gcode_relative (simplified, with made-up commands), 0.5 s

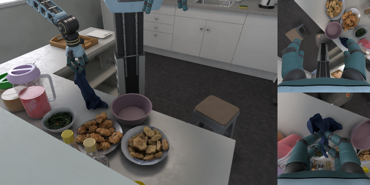R 259 -337 220, -6 3 -100, 46 89 0, 0, tips 18 -8 131, 19 7 131, -19 3 131, -19 -12 131. L 495 -5 535, 0 0 -100, 0 -100 0, 112, tips 19 66 131, 19 -66 131, -19 -66 131, -19 66 131. Camera 1120 -270 678, -77 21 -60, 27 96 -1

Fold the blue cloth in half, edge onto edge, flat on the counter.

T1 G91 G1 X33.2 Y51.5 Z85.8 A-1.1 B-0.8 C-9.4 S0.0
